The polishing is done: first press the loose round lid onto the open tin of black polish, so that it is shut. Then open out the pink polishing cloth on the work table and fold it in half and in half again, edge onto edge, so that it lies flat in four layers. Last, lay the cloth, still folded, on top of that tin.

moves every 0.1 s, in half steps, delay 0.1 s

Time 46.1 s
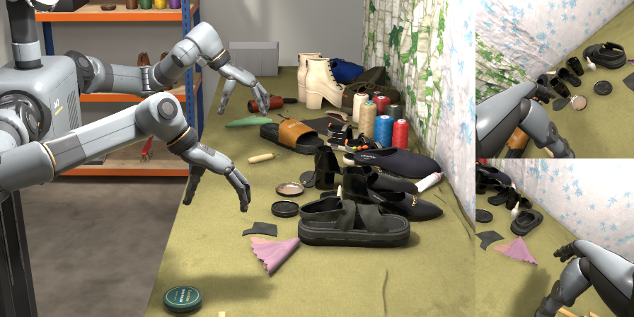C522 R490654575500600501600500493096t517487622i529606624m506607625r482607621e388621530 L505645702500600500400500506096t517513622i529394623m506393625r482393621e433643766

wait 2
Lr501511502
Lr504542495
Lr505564468
Lr504553450
Lr501526455
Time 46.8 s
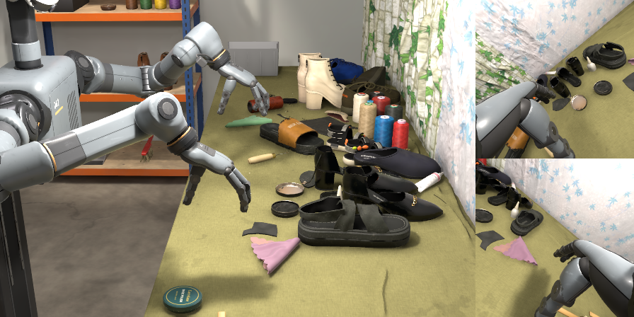C522 R490654575500600501600500493096t517487622i529606624m506607625r482607621e388621530 L505645702500600500400500506096t517513622i529394623m506393625r487447606e433643766

hold
Lr500501493
Lr500500495
hold
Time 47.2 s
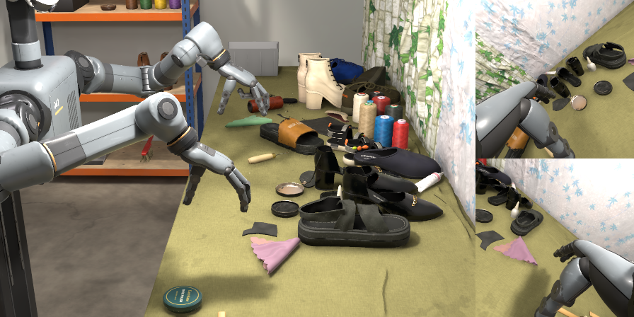C522 R490654575500600501600500493096t517487622i529606624m506607625r482607621e388621530 L505645702500600500400501506096t517513622i529394623m506393625r487460571e433643766

Rr501490501
Rr504458495
Rr505436468
Rr504447448
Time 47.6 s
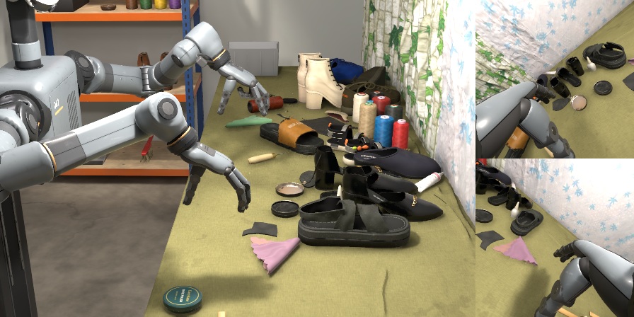C522 R490654575500600501600500493096t517487622i529606624m506607625r484580621e388621530 L505645702500600500400500506096t517513622i529394623m506393625r487460567e433643766

Rr501474453
Rr500496474
Rr500500492
Rr500500497
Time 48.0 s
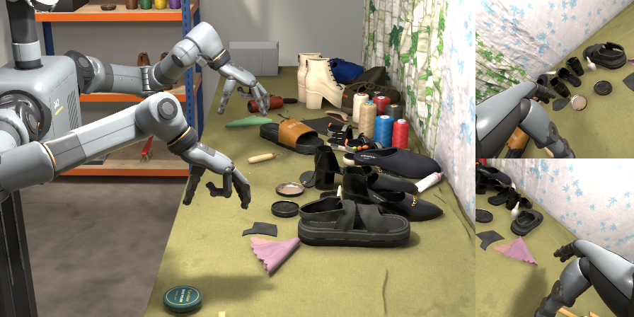C522 R490654575500600501600500493096t517487622i529606624m506607625r487540569e388621530 L505645702500600500400501506096t517513622i529394623m506393625r487460567e433643766

L502502498500502500500
L506508497500506500500m500501500
L513518496500512500500t500497501i500501500r500500499
L519528493500520500500t500490503i500505502m500505501r500499498
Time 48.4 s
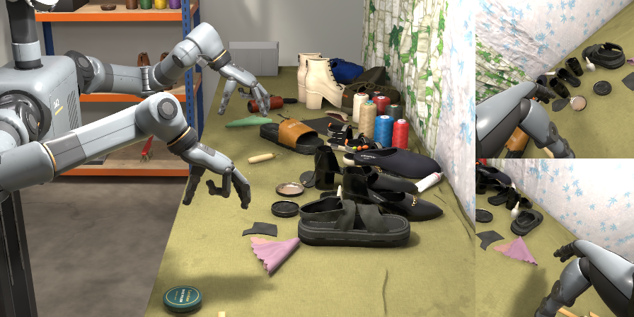C522 R490654575500600501600500493096t517487622i529606624m506607625r487540567e388621530 L506646701500600500400501509096t517513622i529394623m506393625r487460567e432643766

L526536487500528500500t500496501i500502501m500503500r500500499
L532542486500532500500t499500500m500501500
L532544486500532500500t500503499r500500501
L532546486500534500500
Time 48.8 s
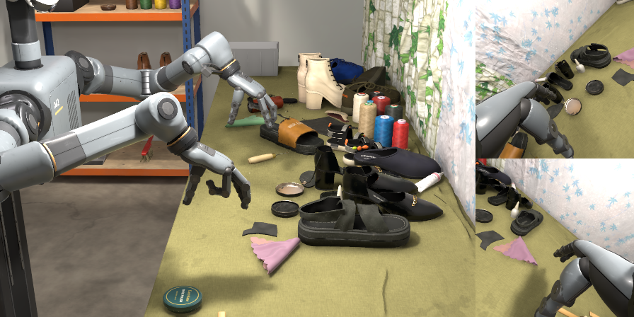C522 R490654575500600501600500493096t517487622i529606624m506607625r487540567e388621530 L512655698500600500405500530096t517509623i529397625m506396625r487460566e433646765

L534546484498534500500
L536548485498536500500t500501500
L534546484500536498500
L532546484500534498500
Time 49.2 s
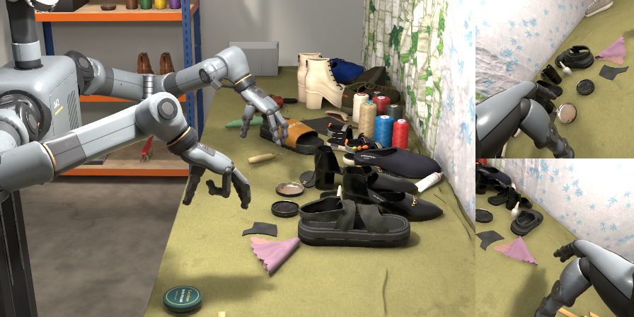C522 R490654575500600501600500493096t517487622i529606624m506607625r487540567e388621530 L520665695500600500416500555096t517510623i529397625m506396625r487460567e435649761

L534544484500534500500
L536546485500536500500
L534548486500534500500
L532546486500532500500
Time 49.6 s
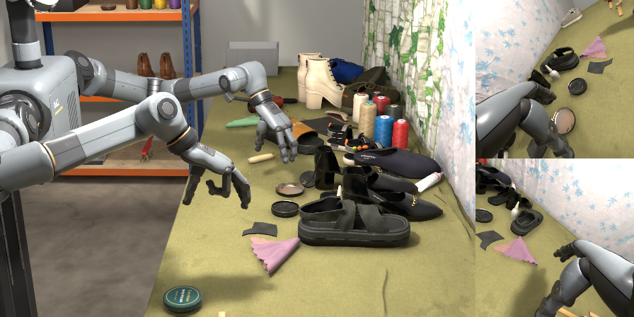C522 R490654575500600501600500493096t517487622i529606624m506607625r487540567e388621530 L528676692499600500434500575096t517510623i529397625m506396625r487460567e441650755

L530544486500528498500
L526544487500524498500
L523542491500516500500
L519538493500508500500
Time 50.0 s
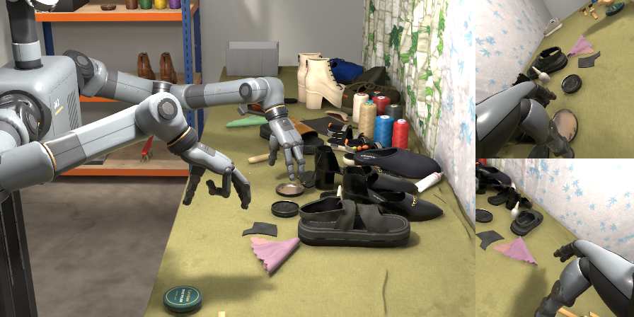C522 R490654575500600501600500493096t517487622i529606624m506607625r487540567e388621530 L534686689500600500450499587096t517510623i529397625m506396625r487460567e446650747

L513530494
L506518497
L504508501
hold
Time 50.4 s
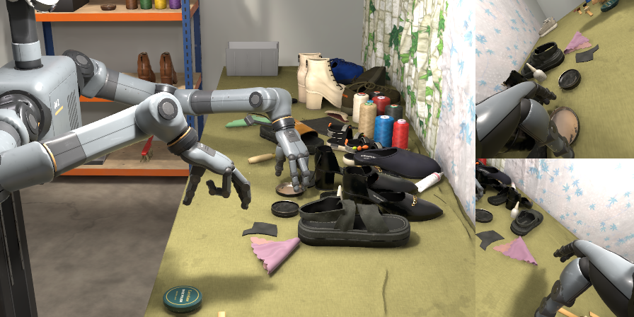C522 R490654575500600501600500493096t517487622i529606624m506607625r487540567e388621530 L537691688499600500452499588096t517510623i529397625m506396625r487460567e447651744

hold
hold
L500502500
L500506502
L499508504
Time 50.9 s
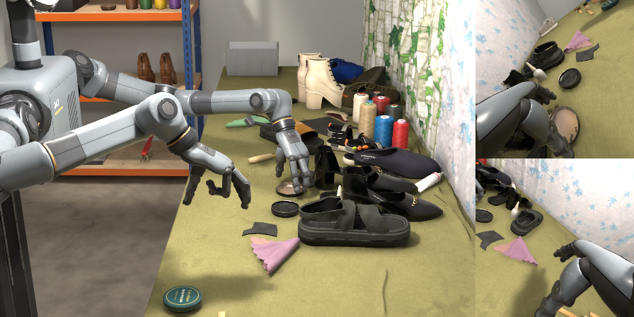C522 R490654575500600501600500493096t517487622i529606624m506607625r487540567e388621530 L537692688500600500452500588096t517510623i529397625m506396625r487460567e447651744

L499508506
L501508504
L501506504
L500506502
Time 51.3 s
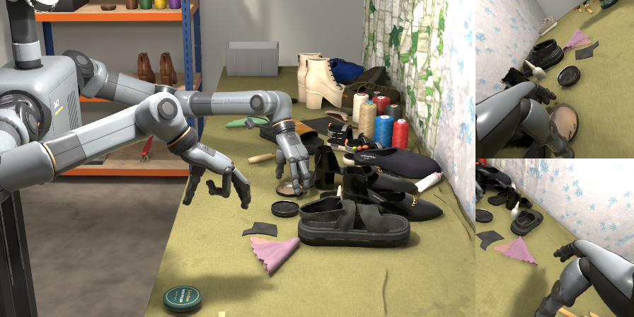C522 R490654575500600501600500493096t517487622i529606624m506607625r487540567e388621530 L537694689500600500452500588096t517510623i529397625m506396625r487460567e446652744

L500508502
L500510500
L500510500
L500508500
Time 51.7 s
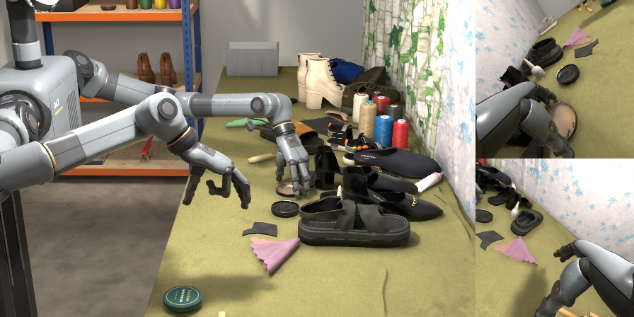C522 R490654575500600501600500493096t517487622i529606624m506607625r487540567e388621530 L537696689500600500452499588096t517510623i529397625m506396625r487460567e446653744

L500508500
L500508500
L500510502
L500512502
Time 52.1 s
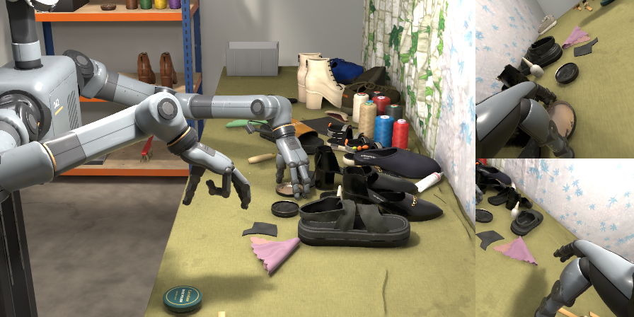C522 R490654575500600501600500493096t517487622i529606624m506607625r487540567e388621530 L537697689500600500452500588096t517510623i529397625m506396624r487460567e446653744

L500500500
L500498500
Lm500501500
hold
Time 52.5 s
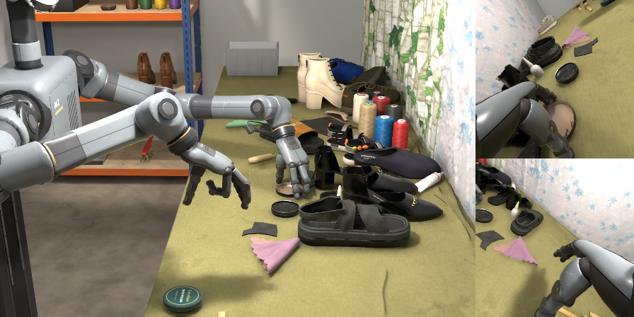C522 R490654575500600501600500493096t517487622i529606624m506607625r487540567e388621530 L537697689500600500452500588096t517510623i529397625m506396625r487460567e446653744

L500500500500500500500
L500500500
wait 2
L500498502t500492501i500504500m500505500
Lt500487501i499510500m500511500
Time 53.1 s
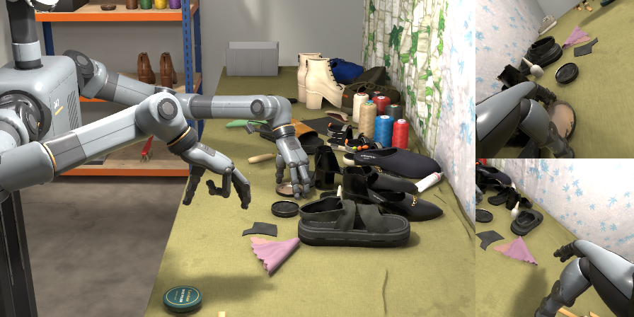C522 R490654575500600501600500493096t517487622i529606624m506607625r487540567e388621530 L537697689500600500452500588095t517509623i529398625m506397624r487460567e446653744

Lt500486500i499510499m500512500
Lt500490500i499507499m500512500
Lt500501500i500499499m500505500
Lt500495500i500501500m500501500
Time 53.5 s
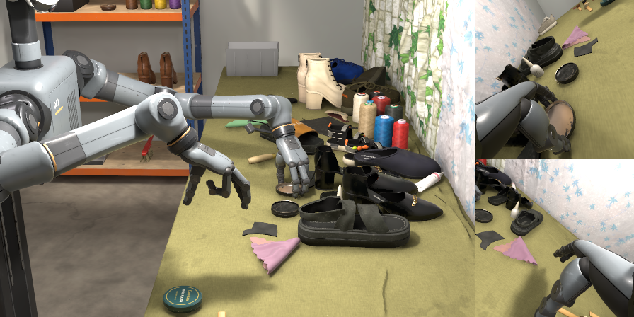C522 R490654575500600501600500493096t517487622i529606624m506607625r487540567e388621530 L537697689500600500452500588075t517499623i528407625m506408625r487460567e446653744

Lt501487501i500503501m500503500r500500498
Lt501480500i500507501m500506500r500500497
Li499508501m500509500
Lr500500497
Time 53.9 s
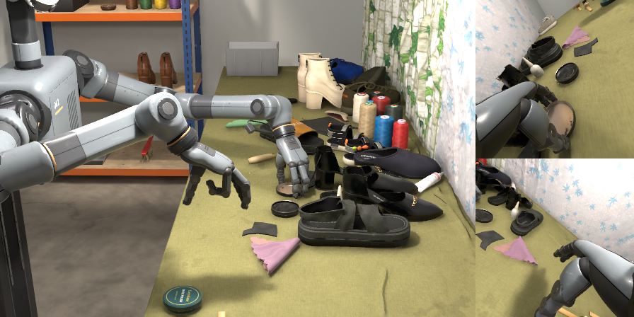C522 R490654575500600501600500493096t517487622i529606624m506607625r487540567e388621530 L537697689500600500452500588072t517496624i528407625m506407625r487460564e446653744

Lr500500497
hold
Lr500500497
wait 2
R501500506504502501500 L500494500r500499497
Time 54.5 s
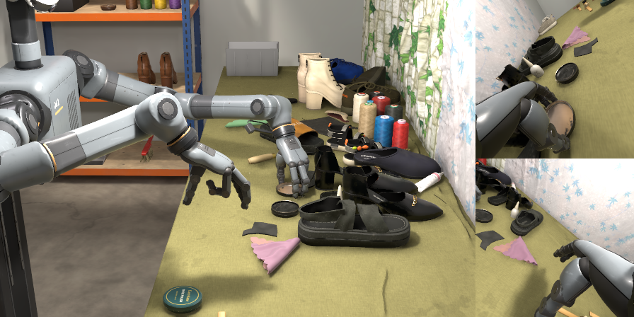C522 R490654575500600501600500493096t517487622i529606624m506607625r487540567e388621530 L537697689500600500452500588072t517496624i528407625m506407625r487459560e446653744

R504498513510502503500 L498484500
R509498521516504504500 L497468495494500499500
R514498530522506505500 L493456491488500500500
R517498539527510506500 L488444486479500503500r500499499
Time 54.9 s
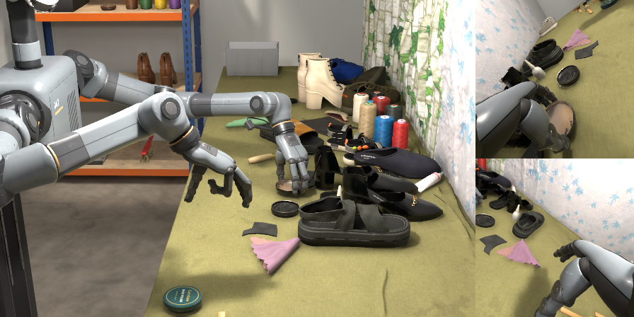C522 R492654579497599510600503491096t517487622i529606624m506607625r487540567e392625531 L537692688500600497452503588072t517496624i528407625m506407625r487458557e445652745

R518496545533510509500 L483436479473500504500
R518498547535510509500 L481438477469500504500
R520498547535512509500 L479442475467498504500
R520498547533512509500 L479452475465498503500
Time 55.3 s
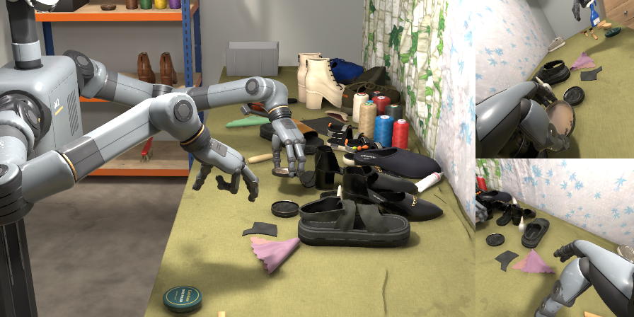C522 R496653590493594534598513485096t517487622i529606624m506607625r487540567e399632533 L533678683498597477452520585072t517496624i528407625m506407625r486458556e443654748

R518498549533510507500 L481462477463500503500
R518500547533510507500 L481470477461500505500
R518500545533510509500 L483476479461498505500
R518500545533510509500 L483478479463498503500
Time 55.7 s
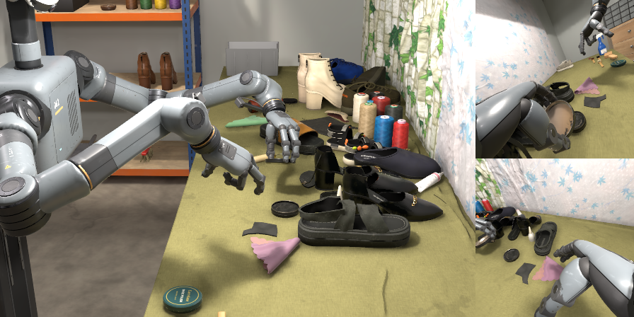C522 R500653601491581557596523482096t517487622i529606623m506607625r487540567e405639536 L529670677496587451450541576072t517496624i528407625m506407625r486458556e438660748

R518500549533510507500 L483480479463500503500
R520498549535512507500 L481480477463500503500
R520500549535512509500 L481480477461498503500
R518500549535510509500 L483480477461500505500
